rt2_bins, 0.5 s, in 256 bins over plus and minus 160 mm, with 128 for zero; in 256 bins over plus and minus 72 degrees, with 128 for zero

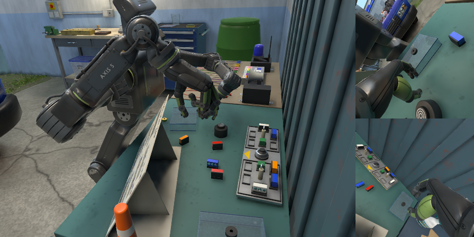R 403 -417 383, 1 -1 -100, 96 26 0, 35, tips 15 22 124, 24 72 125, 7 72 125, -10 40 66, -22 39 60. L 321 129 73, -2 -17 -99, 100 -4 -1, 37, tips 15 -21 124, 24 -73 125, 7 -73 125, -10 -41 66, -21 -39 60. Base. Camera 542 -939 660, -30 83 -48, 95 31 -5

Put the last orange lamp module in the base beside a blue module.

0 128 127 127 128 128 128 160 128 128 128 128 128 128 128 128 128 128 128 128 128 128 128 128 127 128 128 128 128 156 128 128 128 128 128 128 128 128 128 128 128 128 128 128 128 128 32 128
